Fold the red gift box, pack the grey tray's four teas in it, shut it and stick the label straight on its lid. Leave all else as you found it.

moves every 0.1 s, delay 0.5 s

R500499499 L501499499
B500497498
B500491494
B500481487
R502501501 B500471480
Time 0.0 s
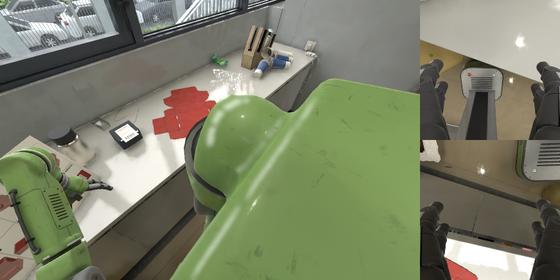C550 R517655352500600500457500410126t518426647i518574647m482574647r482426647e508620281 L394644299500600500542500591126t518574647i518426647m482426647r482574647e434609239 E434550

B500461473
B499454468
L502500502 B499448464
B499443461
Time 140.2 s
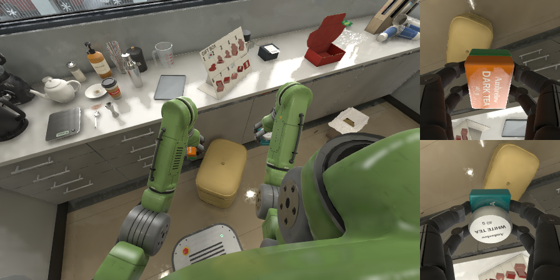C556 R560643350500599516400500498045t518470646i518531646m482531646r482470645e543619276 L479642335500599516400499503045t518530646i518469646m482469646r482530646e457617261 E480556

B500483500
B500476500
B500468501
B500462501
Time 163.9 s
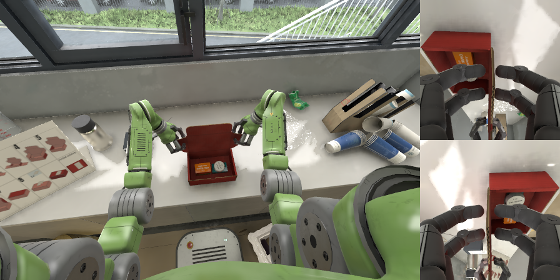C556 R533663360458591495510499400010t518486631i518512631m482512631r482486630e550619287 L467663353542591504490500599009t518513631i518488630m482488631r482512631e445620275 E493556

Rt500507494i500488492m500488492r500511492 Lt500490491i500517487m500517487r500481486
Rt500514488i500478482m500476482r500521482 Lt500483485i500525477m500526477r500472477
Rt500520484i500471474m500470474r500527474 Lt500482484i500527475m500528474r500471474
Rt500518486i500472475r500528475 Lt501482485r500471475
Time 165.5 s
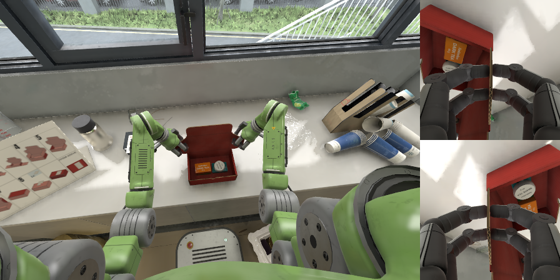C556 R532663356462591518457500410000t518492630i518506630m482506630r482492630e548628272 L468663350534591526440500580000t520507630i518493630m482493630r482508630e448628260 E493556

R492499494500531500500 L508500496500469500500
R493499495500529500500 L508499497500470500500
R493499497500526501500 L507499499500474499500
R494499498500523501500 L507499499500477499500
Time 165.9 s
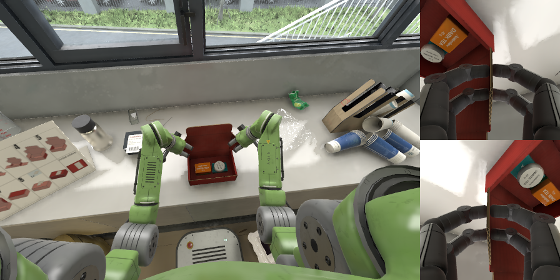C556 R530663354474591532423500436000t518492630i518506630m482506630r482492630e546632261 L470663348520591537412500548000t520507630i518493630m482493630r482508630e449631252 E493556

R493499498500523500500 L506500499500478500500
R493499498500523500500e497498501 L506500500500478500500
R493499498500522500500e497497503 L506500500500478500500
Rr500528474 L504499499
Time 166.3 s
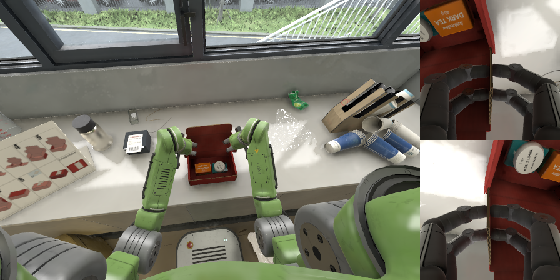C556 R528663353488591540404500472000t518492630i518506630m482506630r482492630e545634257 L473663348503591542400500509000t520507630i518493630m482493630r482508630e451632251 E493556

R501499499500496500500 L499499498500504500500t498482485i501528475m501528474r501471475
R505499499500483501500 L495499498500517499500
R506498499500478500500 L493499498500522499500
R506498499500478500500 L493499498500522500500
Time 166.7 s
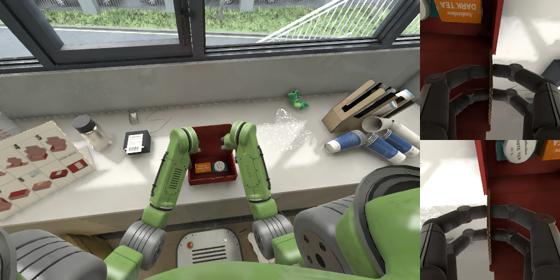C556 R525664353502591542400500503000t518492630i518506630m482506630r482492630e544634257 L475664348490591541403500478000t520507630i518493630m482493630r482508630e454632254 E493556

R506499500501478500500 L493499498500522500500
R506499501501478500500 L494500499500522500500
R506499502500478500500 L494500501500522500500t501482486i501527475m501528474r501471476
R506499503500478500500 L494500501500522501500
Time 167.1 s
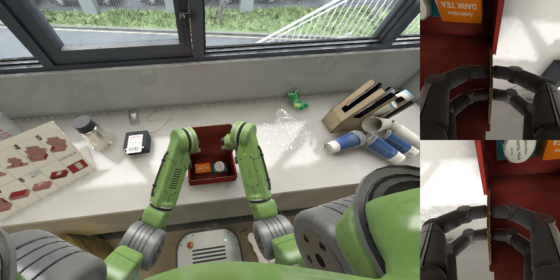C556 R526664353495591541401500488000t518492630i518506630m482506630r482492630e544634256 L474664348497591542400500493000t517507630i518493630m482493630r482508630e452632252 E493556

R506499503500477500500 L494499501500523501500
R505498503501477500500 L494499502500523500500
R505498503501478500500 L494499502500522500500
R504499502501482500500t500509494i500483489m500484489r500517488 L495499501500517500500t500491494i500516489m500517489r500483490
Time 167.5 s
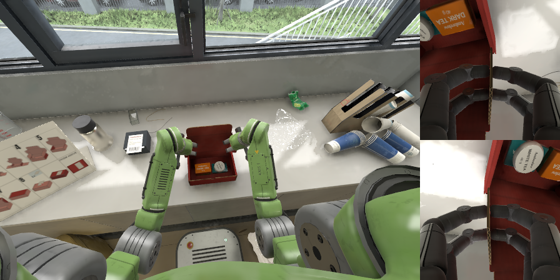C556 R528664353482591538410500457000t518492630i518506630m482506630r482492630e545634258 L472664348511591541403500524000t517507630i518493630m482493630r482508630e450632251 E493556

Rt500500501i500499500m500499500r500501500 L497500500500509500500t500501500i500501500m500501500r500499500
R501499499500498499500t500499500i500501500m500501500r500499500 Li500499500m500499500r500501500
Rt500498500i500502500m500502500 Lt500502500i500498500m500498500r500502500
Rt500498499i500502499m500502499r500498499 Lt500502500i500498500m500498500r500502500
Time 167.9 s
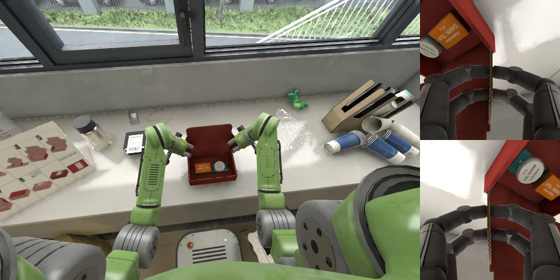C556 R530664355470591530428499431000t518492630i518506630m482506630r482492630e546632263 L470664349523591535416500554000t518507630i518493630m482493630r482508630e449631253 E493556

Rt500497499i500502499m500502499r500498499 Lt500503500i500497500m500498500r500502500
Rt500492500i500509500m500509500r500491500 Lt501509500i500491500m500491500r500508500
Rt500489501i500513500m500513500r500488500 Lt501511500i500487500m500487500r500512500
Lm500489500
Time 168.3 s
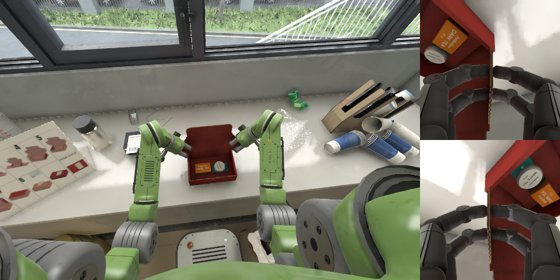C556 R531664355469591527434500425002t518490631i518508631m482508631r482491631e547631265 L469664349526591533421500561001t517509631i518492631m482492631r482509631e449631254 E493556

Ri500507500
Rr500498500
hold
hold
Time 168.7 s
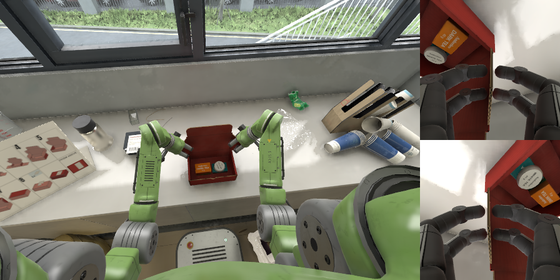C556 R531664355469591527434500425017t518483630i518515630m482515630r482484631e547631265 L469664349526591533420500561017t518518631i518485630m482484631r482516631e449631255 E493556

hold
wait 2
R517499485 L486499482
R533499475500498500500 L473499468500502500500
R533500483500490501500 L471500475500510500500
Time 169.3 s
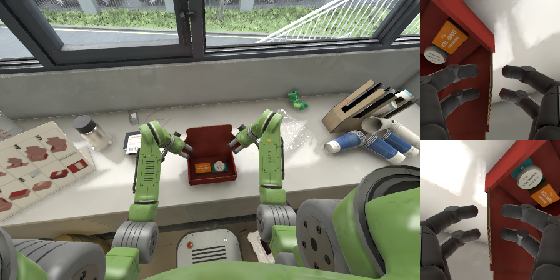C556 R531664355469591528434500425028t518478631i518522630m482522630r482478630e547631265 L469664349526591533420500560028t518522630i518478631m482478631r482522631e449631255 E493556

R522500502500480500500 L477500497501520500500
R515502519500473500500 L481502516500527500500
R512503529500471500500 L483503525499529500500
R510503531500470500500 L484503528500530500500
R509502528500470500500 L484502526501530500500
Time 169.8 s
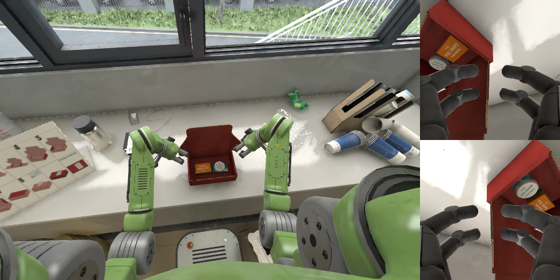C556 R540664349467591526438500422028t518478631i518522630m482522630r482478630e548631261 L461664341528591532424500565028t518522630i518478631m482478631r482522631e447631248 E493556

R507500522500470500500 L487500520501530500500
R501499516501473500500 L494499514501527500500
R481499504501482500500 L516499508501518500500e502487523
R463500493501493501500 L537500503e511497508
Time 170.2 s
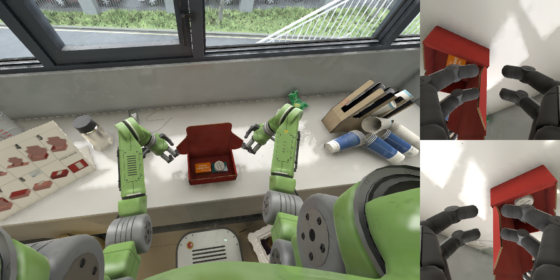C556 R545665358459590511473499404028t518478631i518522630m482522630r482478630e553625278 L455665349538590519455501589028t518522630i518478631m482477631r482522631e443627263 E493556

R464500485500499502500 L538500494501501498500e512505495
R477500481500501504500 L526500487501499496500e507508488
R486499484500501505500 L517499487501499494500e503508488
R487500488499500506500m500500501e499504495 L515501491501500494500e502512493
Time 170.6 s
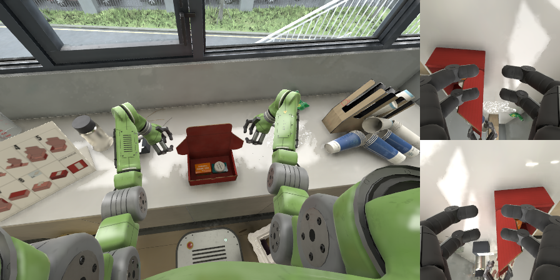C556 R545666364457590495509499400028t518478631i518522630m482522630r482478630e555617292 L454666355543590504489500599028t518522630i518478631m482478631r482522631e440620277 E493556

R487501492499500506500 L514501496501500494500
R486501495499500506500 L514501498500500494500
R485500496499500506500 L514500500500500494500
R484500498500500504500 L515499501
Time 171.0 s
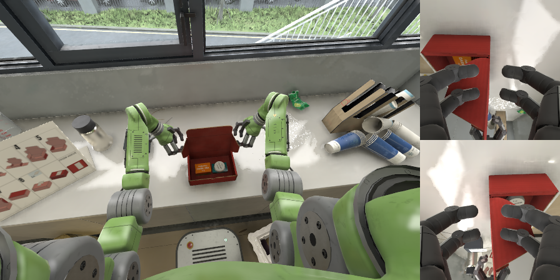C556 R533665359453588495509500400028t518478631i518522630m482522630r482478630e551621286 L466666352547588505490500599028t518522630i518478631m482478631r482522631e444622273 E493556

R483500500m500502501 L516499503501500498500
R483500500m500502501 L516499504
R486500500 L513499504
R489499500t500503499i500498500 L510500503t500496500i500503500r500497500
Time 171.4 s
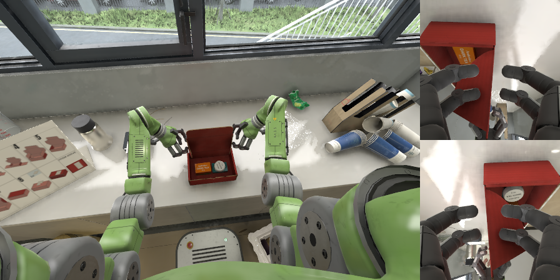C556 R528665357446584494510499400028t518478631i518522630m482520630r482478630e551621284 L472665351554584505490500600028t518522630i518478631m482479630r482522631e445628273 E493556

R494499500t500505500i500495500 L506500501t500494500i500505500r500495500
R497500500t500505500 Li500505500r500495500
Rt500499500i500495500 Lt500497500i500505500r500500499
Rt500497500i500495500 Lt500503500i500505500
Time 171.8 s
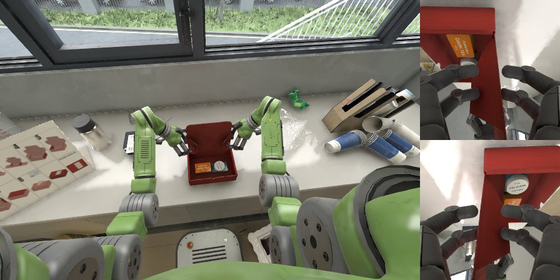C556 R522665357445583494510500400028t518478631i518522630m482523631r482478631e549622285 L478665353556583505490500600028t518522630i518478631m482477631r482522631e446633275 E493556

Ri500495500 Li500505500
Ri500495500 Li500505500
R500499499i500495500 Li500505500
Ri500495500 Li500505500
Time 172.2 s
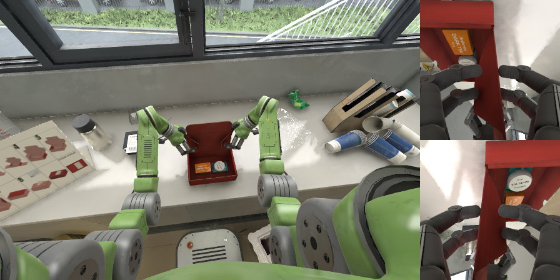C556 R520665358445583494510500400020t518482631i518517630m482524631r482478630e549623285 L479665354556583506490500600018t518517631i518483631m482477631r482519631e447634276 E493556

Ri500495500 Li500505500
Ri500495500 Li500505500
Rt500501500i500498500m500499499 Lt500495498i500505497m500507497r500494498
Rt500509496i500490493m500486494r500513494 Lt500487493i500515488m500520490r500481490
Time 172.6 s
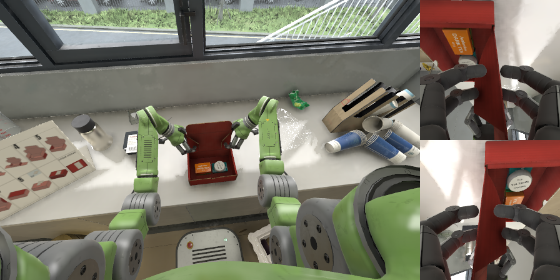C556 R520665358445583494510500400017t518479631i518511630m482524631r482478630e549623285 L479665354556583506490500600015t518520631i518489631m482477631r482521630e447634276 E493556

Rt500517490i500481484m500475485r500524486 Lt500481489i500522480m500528482r500473482
Rt500521487i500475477m500469479r500529480 Lt500488493i500517486m500517490r500480488
Rt500515491i500479483m500482490r500520488 Lt500490495i500520485m500510495
Rt500511493i500481485m500494500r500516491 L499499499r500485491
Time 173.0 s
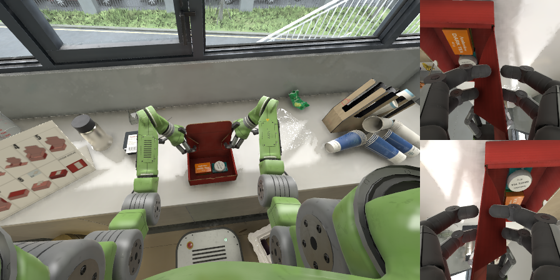C556 R520665358445583494510500400011t518479631i518506630m482524631r482478630e549623285 L479665354556583506490500600008t518519630i518495630m482477631r482520630e447634276 E493556

R500499499i500480483r500517490 Lt500492496i500518487m500508497r500487493
Lt500491494i500519484m500509495r500485491
Rt501511492m500493498r500517489 L500500500t500489493i500521481m500512492r500483488
R500500500500500500500t501513490i500477479m500490496r500519487 Lt500492495i500518485m500508495r500487492
